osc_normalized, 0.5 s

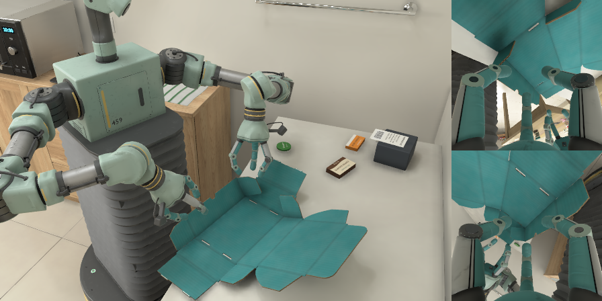R 490 -45 139, 14 57 -81, -97 -9 -24, 56, tips 0 -36 147, 31 18 147, -31 18 146. L 473 176 137, 19 -27 -94, 98 13 16, 56, tips 0 35 146, 31 -18 146, -31 -18 146. Base. Camera 1152 -484 848, -64 53 -56, 65 76 -3

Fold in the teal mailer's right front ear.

[-0.341, -0.187, -0.167, 0.317, -0.149, 0.018, 0.21, 0.000, 0.000, 0.000, 0.000, 0.000, 0.000, 0.000, 0.000, 0.000, 0.242, -0.110, -0.361, 0.314, 0.253, 0.045, 0.22, 0.000, 0.000, 0.000, 0.000, 0.000, 0.000, 0.000, 0.000, 0.000, 0.000, 0.000, 0.000]
